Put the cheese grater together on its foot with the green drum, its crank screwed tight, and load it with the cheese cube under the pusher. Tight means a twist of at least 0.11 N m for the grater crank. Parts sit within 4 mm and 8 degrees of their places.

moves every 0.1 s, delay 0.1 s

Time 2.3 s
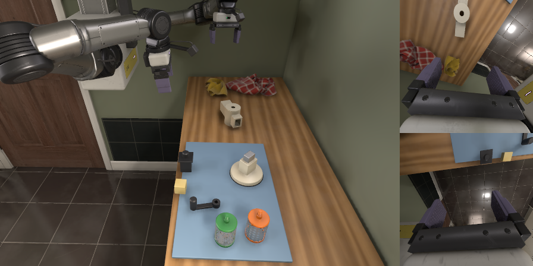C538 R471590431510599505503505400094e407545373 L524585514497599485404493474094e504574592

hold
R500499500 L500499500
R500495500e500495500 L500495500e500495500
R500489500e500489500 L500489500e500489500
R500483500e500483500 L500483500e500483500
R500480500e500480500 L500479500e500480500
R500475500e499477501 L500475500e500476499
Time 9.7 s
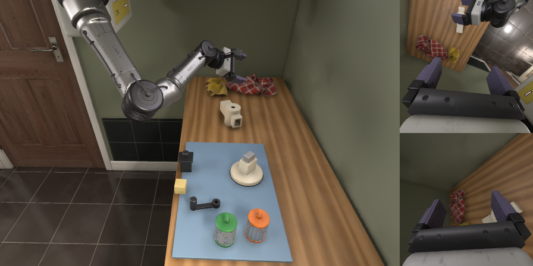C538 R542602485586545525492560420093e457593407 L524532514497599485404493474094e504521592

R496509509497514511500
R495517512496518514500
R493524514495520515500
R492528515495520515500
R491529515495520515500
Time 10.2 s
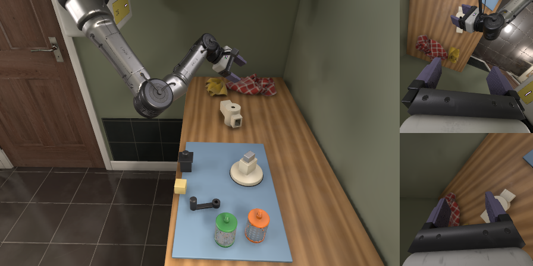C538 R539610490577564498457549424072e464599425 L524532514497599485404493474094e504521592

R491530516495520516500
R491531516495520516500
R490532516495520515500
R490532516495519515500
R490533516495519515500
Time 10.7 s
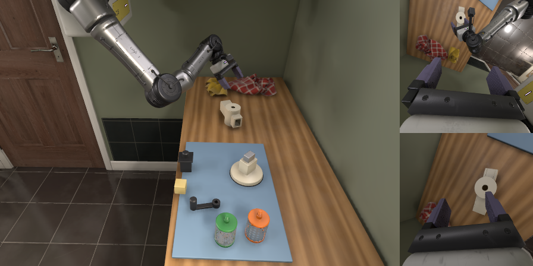C538 R535626498550580468422526443072e467604448 L524532514497599485404493474094e504521592

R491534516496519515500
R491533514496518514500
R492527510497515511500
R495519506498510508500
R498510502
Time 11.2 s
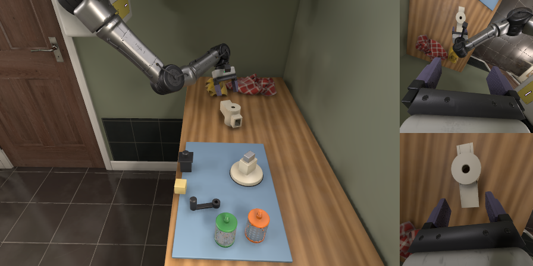C538 R530643505517586451405502470072e468603467 L524532514497599485404493474094e504521592

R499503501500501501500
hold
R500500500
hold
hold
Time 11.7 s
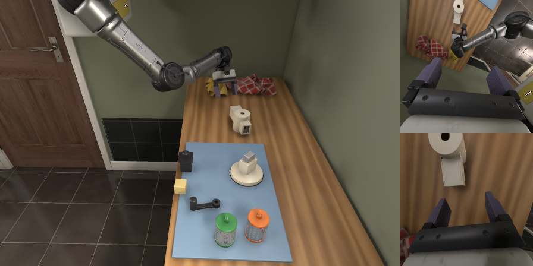C538 R530644506514586451404500472072e468603468 L524532514497599485404493474094e504521592

hold
R508497491499500500500
R517494480499501500500
R527493466497503499500
R532494460496505499500
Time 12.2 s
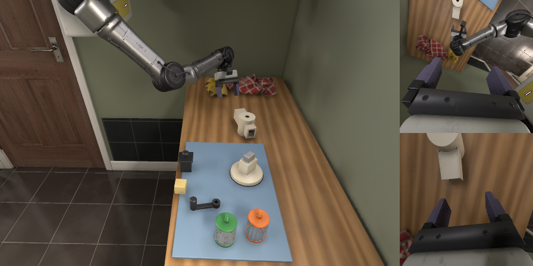C538 R534643500514585450404500473072e471601464 L524532514497599485404493474094e504521592

R527501466496505499500
R519507477497504499500
R508507490498502499500
R502503497
hold
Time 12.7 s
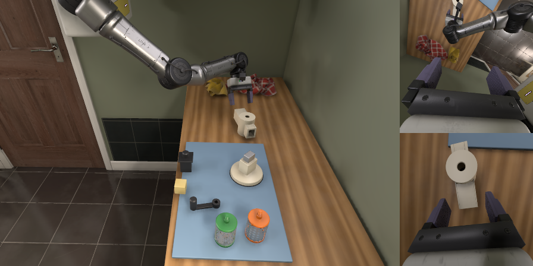C538 R544644487512582444402500479072e475597463 L524532514497599485404493474094e504521592

hold
R500511499
R501522498
R501526497
R501524497
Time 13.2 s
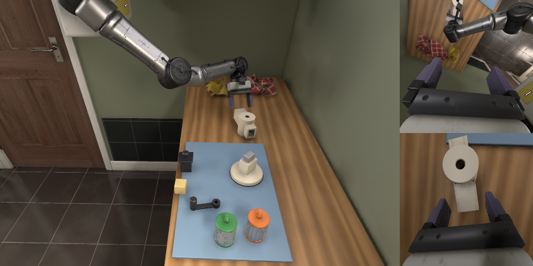C538 R545651486512582444402500479072e475597465 L524532514497599485404493474094e504521592

R501521497
R501519497
R501515497
R500512497
R500507498
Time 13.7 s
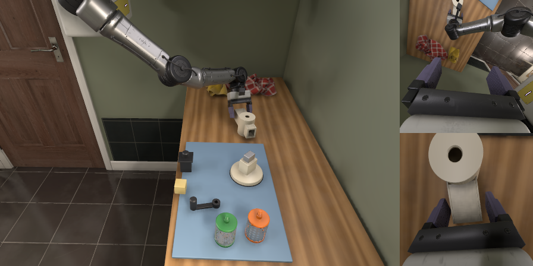C538 R545660484512582444402500479072e475597468 L524532514497599485404493474094e504521592

hold
hold
hold
R500500500500500500460
R500500500500500500460
R500500500500500500460
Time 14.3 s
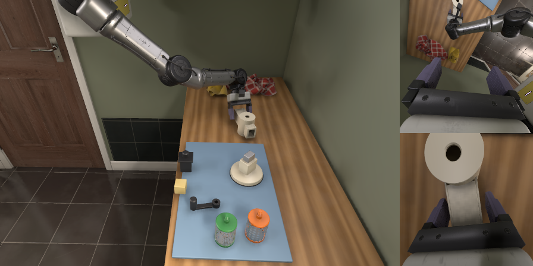C538 R545661484512582444402500479066e475597468 L524532514497599485404493474094e504521592

R500500500500500500460
R500500500500500500460
R500500500500500500460
R500500500500500500490
R500500500500500500490
R499493499500500500490
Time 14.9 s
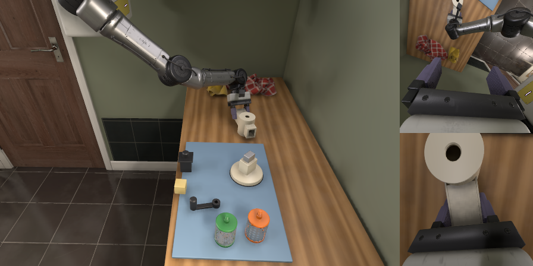C538 R545661484512582444402500479048e475597468 L524532514497599485404493474094e504521592

R498481496
R496468485
R492458470499499500500
R487458457499497500500
R484463448499495500500
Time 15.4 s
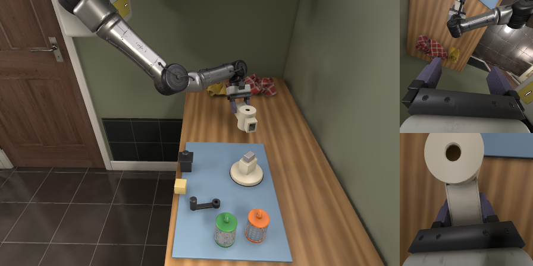C538 R542645474514582445403501477048e471601450 L524532514497599485404493474094e504521592

R483470443499494500500
R482475441499493501500
R482480439500493501500
R481483438500492500500
R481485438499492500500
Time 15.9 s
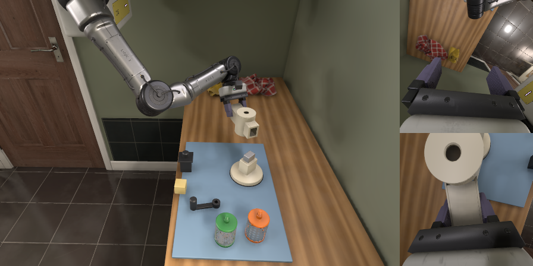C538 R532632443520582447407500464048e458599417 L524532514497599485404493474094e504521592

R481486439499492500500
R482488439500492500500
R481490438500492500500
R481491438499492500500
R481492438499492500500
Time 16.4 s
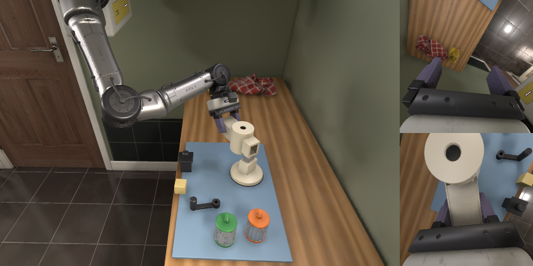C538 R522626411528582450413500450048e440587390 L524532514497599485404493474094e504521592

R481494439499491499500
R480495438500491499500
R480496438500491500500
R481497438500491500500
R481499439499490500500
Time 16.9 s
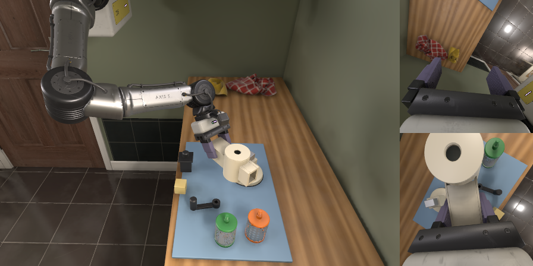C538 R511624379536582456423500437048e421564371 L524532514497599485404493474094e504521592

R480501439499490500500
R482504446500491500500
R487507459500492499500
R493507476500494499500
R497504490
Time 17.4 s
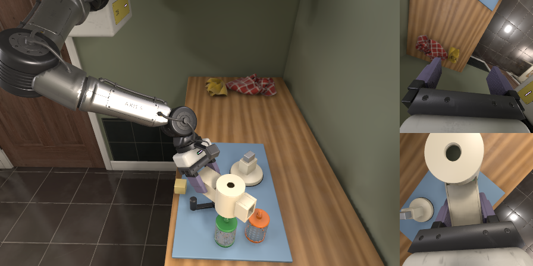C538 R503627354543582462434500425048e414546365 L524532514497599485404493474094e504521592

hold
hold
hold
R500506500
R500513500
R500517500
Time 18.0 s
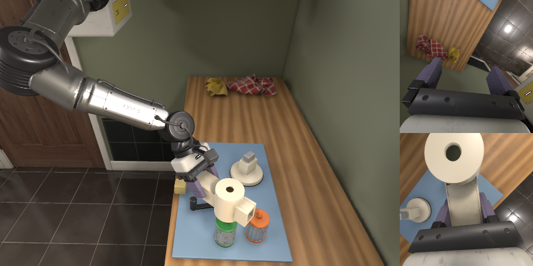C538 R503629354543582462434500425048e414548366 L524532514497599485404493474094e504521592

R500515499
R500514499
R500513499
R500512500
R500511500
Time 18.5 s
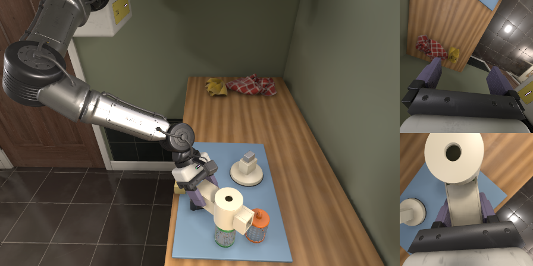C538 R503637354543582462434500425048e415555367 L524532514497599485404493474094e504521592

R500510500
R500510500
R500515500
R500522500
R500525500e501525509
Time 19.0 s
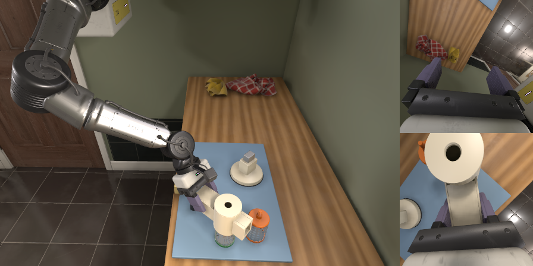C538 R503644354543582462434500425048e415562370 L524532514497599485404493474094e504521592

R500524500
R500522500
R500519500
R500514500
R499509499
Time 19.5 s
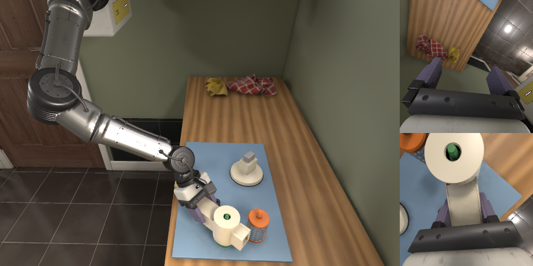C538 R503656354543582462434500425048e416571374 L524532514497599485404493474094e504521592

R496504495
R491501492
R488499490
R488499491
R494500494
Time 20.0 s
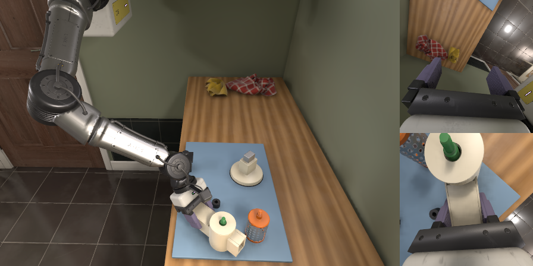C538 R499657351543582462434500425048e414569373 L524532514497599485404493474094e504521592

R499502498
hold
hold
hold
hold
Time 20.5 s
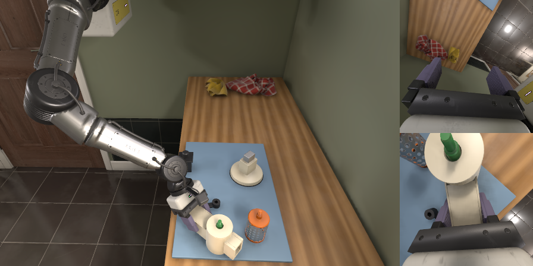C538 R498658350543582462434500425048e414570373 L524532514497599485404493474094e504521592

hold
R500500500500500500524
hold
hold
hold
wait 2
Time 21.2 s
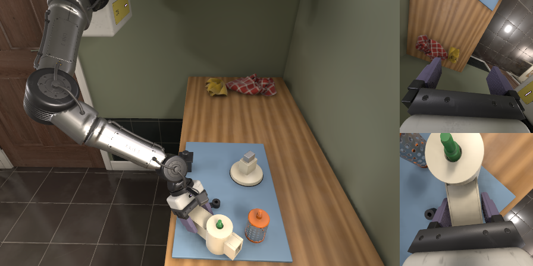C538 R498658350543582462434500425066e414570373 L524532514497599485404493474094e504521592

hold
hold
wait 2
R500487500500501501500
R500473501501503501500
R502456502504508501500
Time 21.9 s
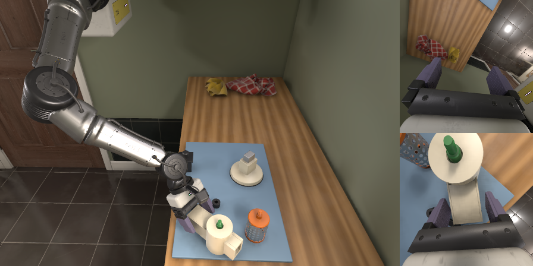C538 R498653350542582462433500426072e414565371 L524532514497599485404493474094e504521592

R504448506508514502500
R508452512512522503500
R511465517515528504500
R511485521517531504500
R512500522518532504500
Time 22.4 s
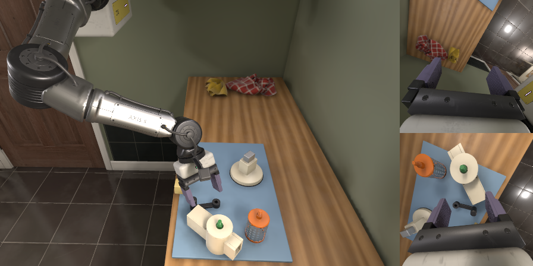C538 R502633356523592467409509460072e417557368 L524532514497599485404493474094e504521592

R513513522518532505500
R514521523518532505500
R513529523517532504500
R512534521516531504500
R509532516513525504500
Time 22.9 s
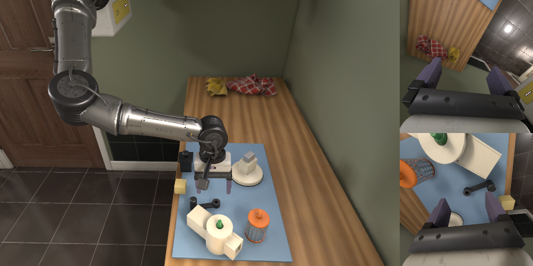C538 R509645368503600492402505520072e429576378 L524532514497599485404493474094e504521592

R506526511509518503500
R502514505505509501500
R500505501501503500500
hold
hold
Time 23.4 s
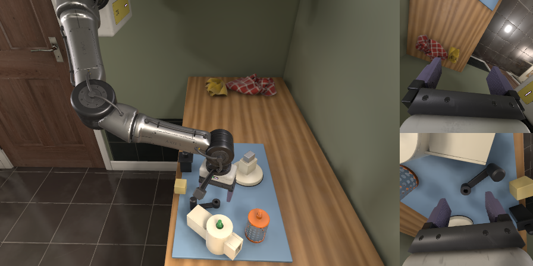C538 R510652371500600500407500536072e434581383 L524532514497599485404493474094e504521592

hold
hold
R500510499500500500474
R500520499
R500524500
R501520501
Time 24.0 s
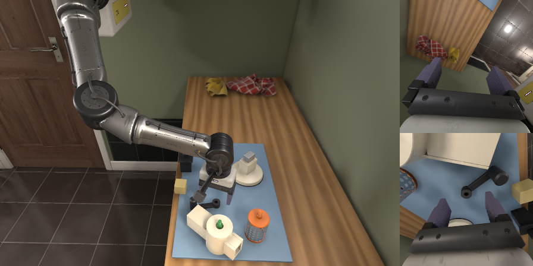C538 R510657370500600500407500536065e435584385 L524532514497599485404493474094e504521592

R500516500
R500513500
R499508500
hold
hold
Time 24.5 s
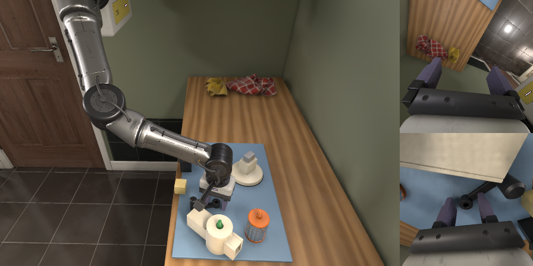C538 R510664371500600500407500536046e437586388 L524532514497599485404493474094e504521592

hold
R500500500500499500460
R500500500500499500460
R500500500500500500460
R500500500500501500460
R500500500500500500467
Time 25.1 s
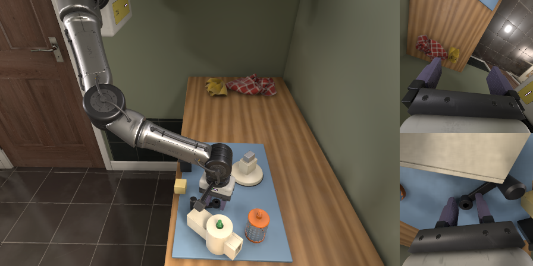C538 R510664370500600500407500536029e437586388 L524532514497599485404493474094e504521592

hold
hold
hold
R500493499
R501482499
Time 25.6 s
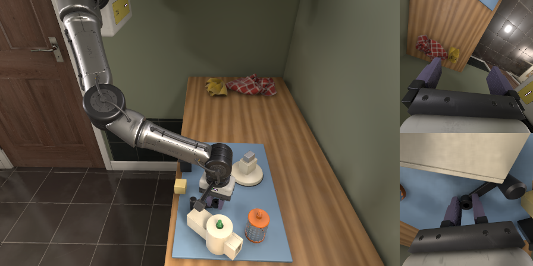C538 R510663371500600500407500536025e437586387 L524532514497599485404493474094e504521592

R501466497
R500451494500499500500
R500444488501495500500
R500443481501489500500
R500450472501480500500
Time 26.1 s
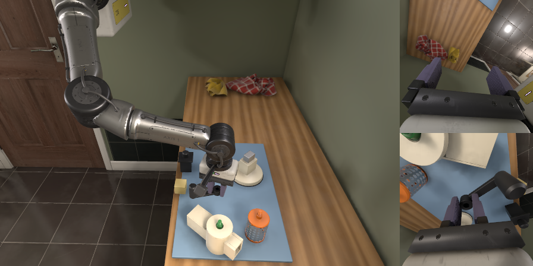C538 R511639366500600500404500528025e432574378 L524532514497599485404493474094e504521592

R500460461500470500500
R500477453500463500500
R500495450500460500500
R499511458499463500500
R500519472499471500500
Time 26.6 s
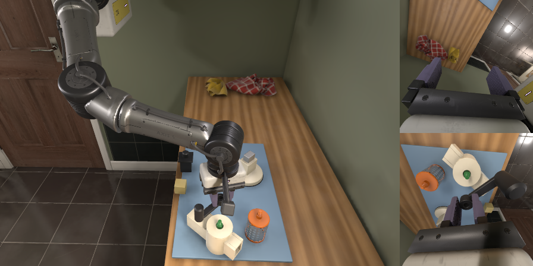C538 R510630343500600501406501467025e437567376 L524532514497599485404493474094e504521592

R500518485499482500500
R500510494
R500503498499498500500
hold
hold
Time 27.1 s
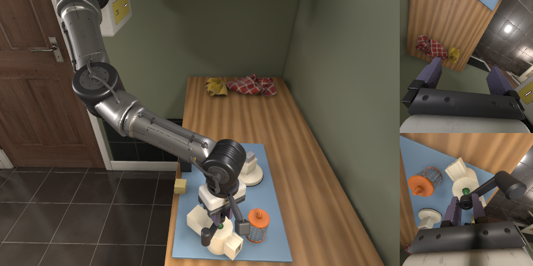C538 R510634339500600500412500452025e441569379 L524532514497599485404493474094e504521592

R500504500
R499507500
R500507501
R500505500
R500503499
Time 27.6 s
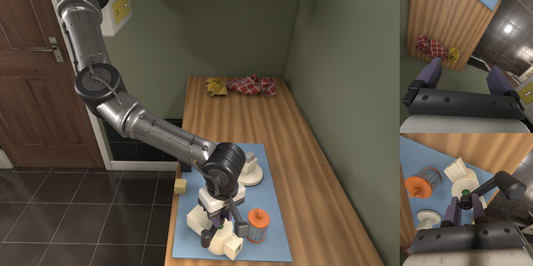C538 R510637339500600500412500452025e442570379 L524532514497599485404493474094e504521592

R500502500
R500502500
R499504501
hold
hold
hold
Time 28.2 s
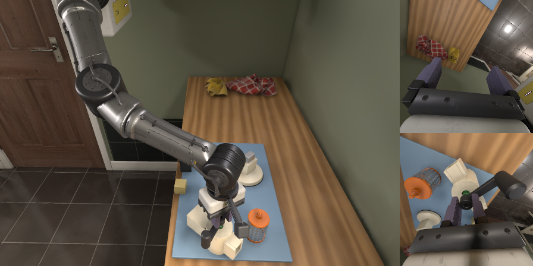C538 R510637339500600500412500452025e442570379 L524532514497599485404493474094e504521592

R499505501
R498507502500504500500
R498507502500523500500
R498507502500544500500
R498507502500556500500
R498507502501558500500
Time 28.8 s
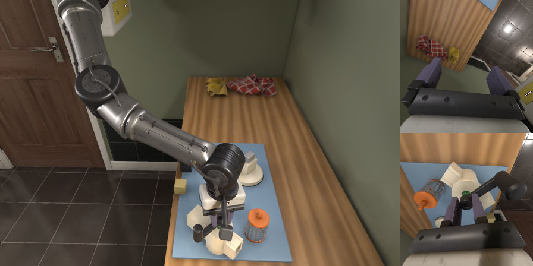C538 R510637339500600499400500503025e441571380 L524532514497599485404493474094e504521592

R498507502501558500500
R498507502501558501500
R498507502500558501500
R498507502500558501500
R498507502500559500500
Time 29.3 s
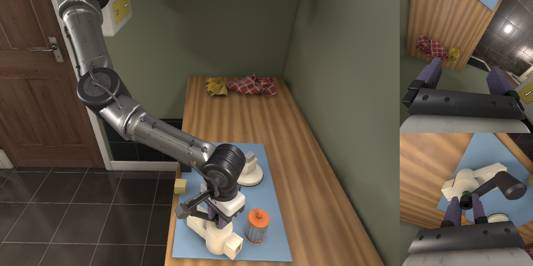C538 R510638339500600500452500588025e442573381 L524532514497599485404493474094e504521592

R498507502500559500500
R498507502501558500500
R498507502501558500500
R498507503500558500500
R498507503500558501500
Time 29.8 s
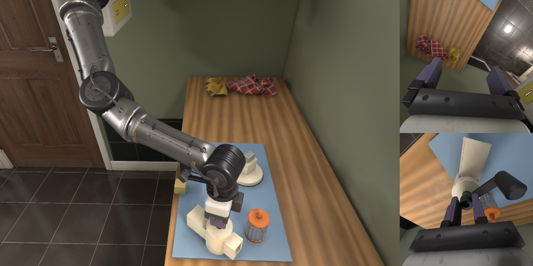C538 R510638339501600499552500586025e442576383 L524532514497599485404494474094e504521592

R498507503501559500500e502505503
R498507503501559500500
R498507503501558500500
R498507503501558500500
R498507503501558500500
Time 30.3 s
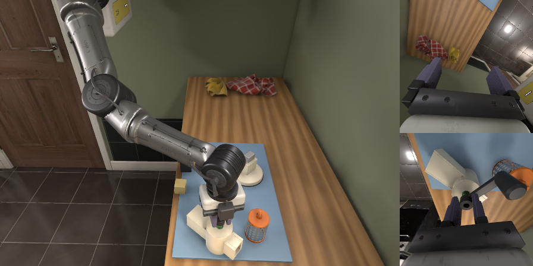C538 R510638339501600499600499498025e443578385 L524532514497599485404493474094e504521592

R498507503501558500500
R498507503501559500500
R498507503501559500500
R498507502500558501500
R499507502500558501500
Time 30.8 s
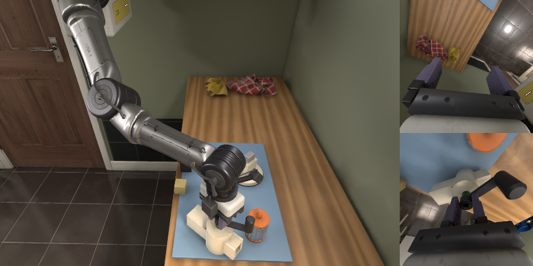C538 R510638339500600499548499412025e444581388 L524532514497599485404493474094e504521592

R499507502500558500500e504505505
R499506502500555500500
R499503501500535500500
R500500500500514500500
hold
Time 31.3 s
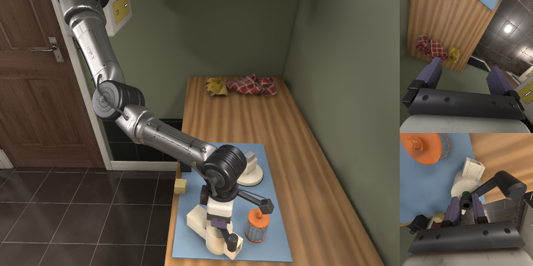C538 R510638339500600499477499403025e446583389 L524532514497599485404493474094e504521592

R501499500
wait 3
R500499500501500500515
R500499500501500500510
R500500499500500500500
R500500499
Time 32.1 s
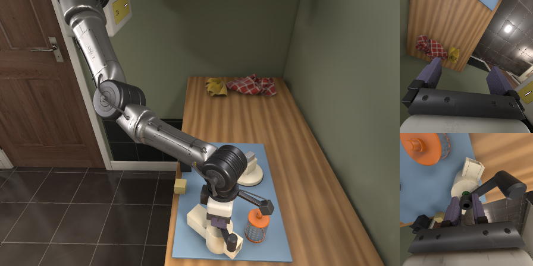C538 R510638339500600500477500403025e446582389 L524532514497599485404493474094e504521592

hold
hold
R500499500500488500500
R500497500500466500500
R500497500500449500500
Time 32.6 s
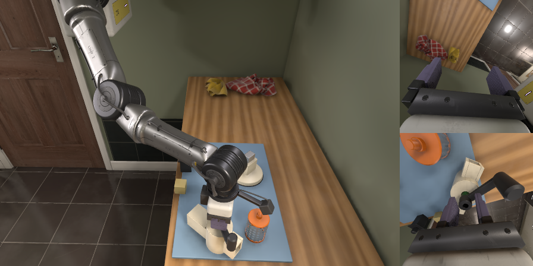C538 R510638339500600500489500401035e446582389 L524532514497599485404493474094e504521592

R500499500500444500500
R500500500500443500500
R500500500500443500500
R500500500500443500500
R500500500500443500500
